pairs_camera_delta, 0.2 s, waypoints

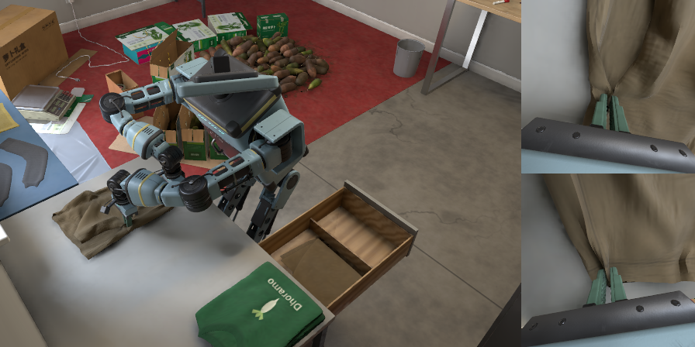R -345 92 1906, -2 74 67, -64 -52 56, 10. L -509 188 1793, -6 75 66, -64 -53 55, 7. Base. Camera 1558, 2 -74 -68

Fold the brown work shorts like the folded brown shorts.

R: position x=-1 y=+1 z=+1 rotation rx=+0.4 ry=-0.4 rz=-0.7 grip=-5 | L: position x=+0 y=+1 z=+0 rotation rx=+0.0 ry=+0.7 rz=+0.5 grip=+1 | base forward=+0 left=+0 turn_left=+0.0
